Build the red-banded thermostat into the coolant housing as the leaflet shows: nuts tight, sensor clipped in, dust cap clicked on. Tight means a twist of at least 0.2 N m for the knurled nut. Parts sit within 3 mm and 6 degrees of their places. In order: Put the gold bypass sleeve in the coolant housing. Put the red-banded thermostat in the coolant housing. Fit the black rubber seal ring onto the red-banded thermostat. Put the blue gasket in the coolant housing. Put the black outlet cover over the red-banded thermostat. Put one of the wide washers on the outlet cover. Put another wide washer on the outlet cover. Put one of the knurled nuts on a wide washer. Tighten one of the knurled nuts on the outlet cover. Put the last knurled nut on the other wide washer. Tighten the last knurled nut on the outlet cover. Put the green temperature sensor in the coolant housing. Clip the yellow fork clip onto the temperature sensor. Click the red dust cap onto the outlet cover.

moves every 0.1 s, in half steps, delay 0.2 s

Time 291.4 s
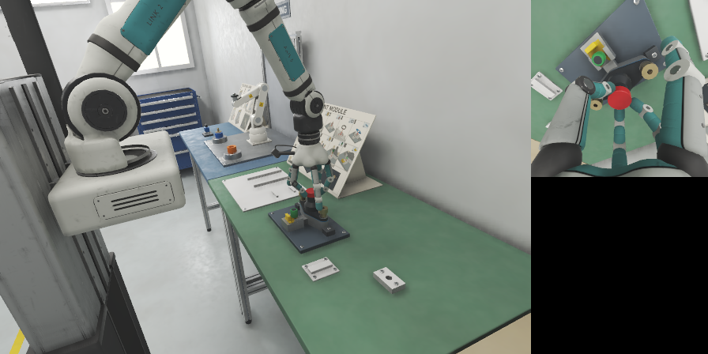C524 R523603451500600500593500537033t500474647i589471645m515520646r486519646l411471645e476455421

Rt500500499m500501499r499501499
R497496497m501501499
Rt500496500i502500499m503504500r497504500l498500499
Rt500494500i512496493m503505501r496505501l488496493
Ri516495491r496505501l487496492
Ri515495490l487496492
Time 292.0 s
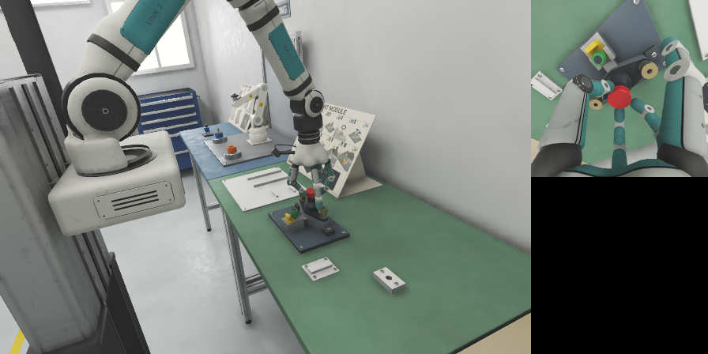C524 R523603451500600500593500537039t500471646i590471645m517523645r484521646l410471645e476455421

R500496497i512496491l488496491
R498482496i508497493l490496492
R492464494t500501500i506498495l492497493
R477448481
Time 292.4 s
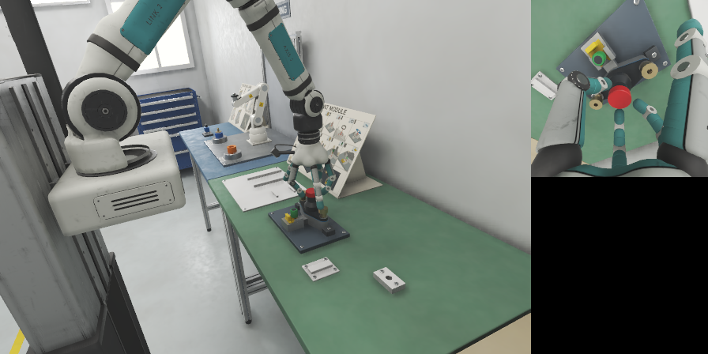C524 R523602451500600500593500537047t500467646i608465633m518525646r481525647l394466635e475454420

R463438469
R456438462i501500499
R456444462
R465456467
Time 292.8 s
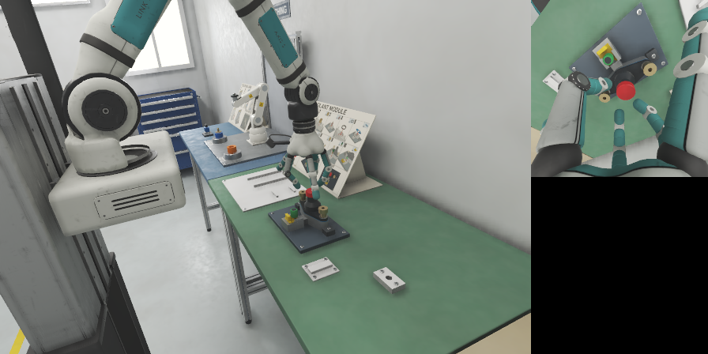C524 R518591447501600501593499537047t500468646i612463630m518525646r481525647l388463629e465444413

R475468476
R486484488
hold
hold
